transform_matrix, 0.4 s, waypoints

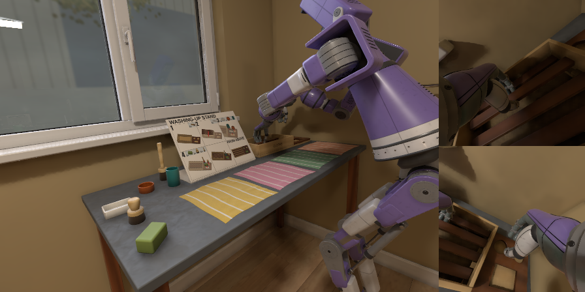R 579 -314 162, -1 0 -100, 98 -18 -1, 28, tips 14 26 125, 21 68 125, 4 68 125, -13 69 122. L 609 -128 53, 4 -1 -100, -99 11 -4, 19, tips 15 -29 124, 21 -63 125, 4 -63 125, -12 -62 122. Base. Camera -208 930 329, 74 -64 -21, -66 -74 -8
right matrix: 0.177 0.984 -0.006 0.579 0.984 -0.177 0.002 -0.314 0.001 -0.007 -1.000 0.162; gripper: 0.028; thumb: 0.014 0.026 0.125; index: 0.021 0.068 0.125; middle: 0.004 0.068 0.125; ring: -0.013 0.069 0.122
left matrix: -0.107 -0.994 0.036 0.609 -0.994 0.107 -0.008 -0.128 0.005 -0.036 -0.999 0.053; gripper: 0.019; thumb: 0.015 -0.029 0.124; index: 0.021 -0.063 0.125; middle: 0.004 -0.063 0.125; ring: -0.012 -0.062 0.122
base: 0.000 0.000 0.000

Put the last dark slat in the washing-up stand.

right thumb: 0.015 0.026 0.125; index: 0.021 0.067 0.125; ring: -0.013 0.068 0.122
left matrix: -0.107 -0.994 0.036 0.609 -0.994 0.107 -0.008 -0.129 0.005 -0.037 -0.999 0.051; gripper: 0.004; thumb: 0.015 -0.046 0.118; index: 0.021 -0.053 0.122; middle: 0.005 -0.058 0.124; ring: -0.012 -0.060 0.121
